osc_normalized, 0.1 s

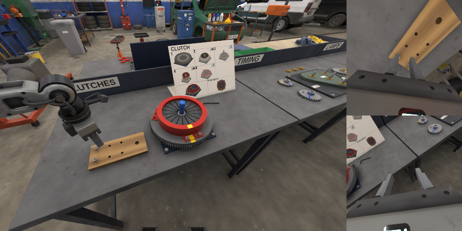R 343 -530 228, 76 -7 -64, -9 -100 0, 60. L 371 273 75, 0 0 -100, -70 -71 0, 28. Base. Head 0 44. Camera 122 0 439, 72 0 -70, 0 -100 0

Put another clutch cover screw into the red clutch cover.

[0.000, 0.000, 0.000, 0.000, 0.000, 0.000, -0.08, -0.001, 0.036, -0.035, 0.002, -0.003, 0.033, 0.49, 0.000, 0.000, 0.000, 0.000, 0.000]
